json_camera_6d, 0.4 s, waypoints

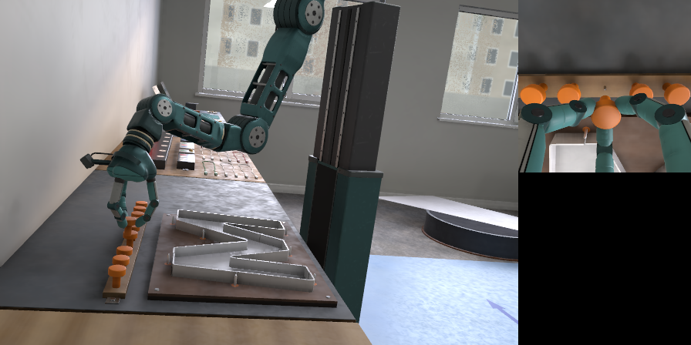R -277 101 1068, -11 98 19, 38 -13 91, 24, tips 0 -19 151, 19 11 152, -17 10 152. Base. Camera 422, 11 -98 -19
{"arm": {"position": [-0.277, 0.101, 1.068], "rotation": [-0.918, -0.172, 0.358, 0.382, -0.133, 0.915], "gripper": 0.024, "thumb": [0.000, -0.019, 0.151], "index": [0.019, 0.011, 0.152], "middle": [-0.017, 0.010, 0.152]}, "base": [0.000, 0.000, 0.000]}

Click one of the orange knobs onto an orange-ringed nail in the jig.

{"arm": {"position": [-0.210, 0.111, 1.052], "rotation": [-0.972, -0.147, 0.185, 0.209, -0.170, 0.963], "gripper": 0.033, "thumb": [0.000, 0.015, 0.126], "index": [-0.026, -0.015, 0.109], "middle": [0.027, -0.013, 0.110]}, "base": [0.000, 0.000, 0.000]}
